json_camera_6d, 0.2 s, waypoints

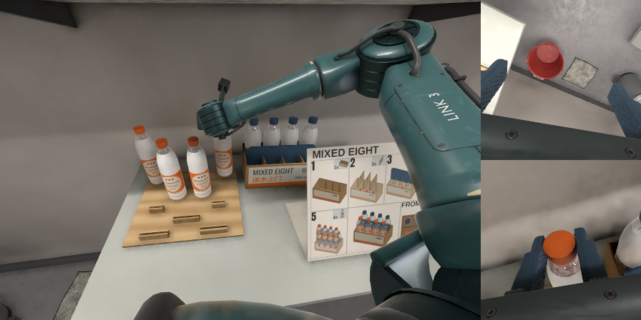R -62 -126 581, -5 -20 98, 100 -4 4, 30. L -457 147 113, 0 78 63, -93 23 -28, 110. Base. Head -21 39. Camera 514, 0 -78 -63
{"right": {"position": [-0.062, -0.126, 0.581], "rotation": [-0.030, -0.980, -0.198, 0.998, -0.039, 0.041], "gripper": 0.030}, "left": {"position": [-0.457, 0.147, 0.113], "rotation": [0.362, 0.583, -0.727, -0.932, 0.227, -0.282], "gripper": 0.110}, "base": [0.000, 0.000, 0.000], "head": [-0.370, 0.676]}

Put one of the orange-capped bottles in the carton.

{"right": {"position": [-0.048, -0.160, 0.541], "rotation": [0.008, -0.978, -0.206, 1.000, 0.010, -0.007], "gripper": 0.000}, "left": {"position": [-0.457, 0.147, 0.112], "rotation": [0.362, 0.584, -0.726, -0.932, 0.227, -0.282], "gripper": 0.110}, "base": [0.000, 0.000, 0.000], "head": [-0.370, 0.676]}
